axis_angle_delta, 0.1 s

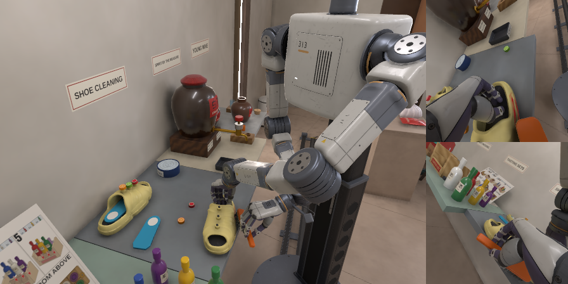R 329 11 819, 43 -14 -89, 86 -24 45, 11, tips 16 32 124, 21 59 126, 4 58 125, -13 57 121, -28 55 109. L 318 -157 824, 8 9 -99, 15 98 10, 8, tips 15 -35 125, 21 -57 126, 4 -58 125, -13 -59 122, -27 -61 109. Base. Camera 766 564 1522, -43 -78 -45, -88 48 -1

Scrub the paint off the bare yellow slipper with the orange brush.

right position: 0.6 0.8 -0.1; rotation: 0.00 0.00 1.00 1.5; gripper: 0.0; thumb: 0.5 4.7 -2.8; index: -0.2 -3.5 -2.0; middle: 0.1 -1.2 -0.6; ring: 0.1 -0.7 -0.3; little: 0.0 0.0 0.0
left position: 0.1 0.3 -0.4; rotation: 0.99 -0.05 0.12 0.4; gripper: 1.0; thumb: 0.0 0.0 -0.1; index: 0.1 -0.6 0.1; middle: 0.0 0.0 0.0; ring: 0.0 0.0 0.0; little: 0.0 0.0 0.0
base: 0.0 0.0 0.0
